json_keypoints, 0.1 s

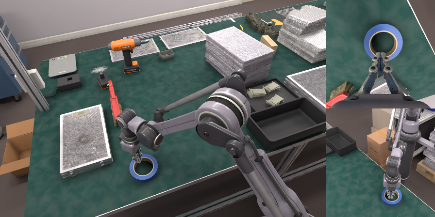R 434 260 819, 0 0 -100, -72 69 0, 0. Camera -21 269 1544, 67 -19 -72, -33 -94 -6
{"arm": {"points": [433.5, 259.8, 939.2, 441.0, 252.8, 819.3, 426.6, 266.6, 819.2]}}

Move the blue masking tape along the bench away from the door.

{"arm": {"points": [438.4, 241.1, 939.2, 460.4, 220.2, 819.3, 417.0, 261.6, 819.1]}}
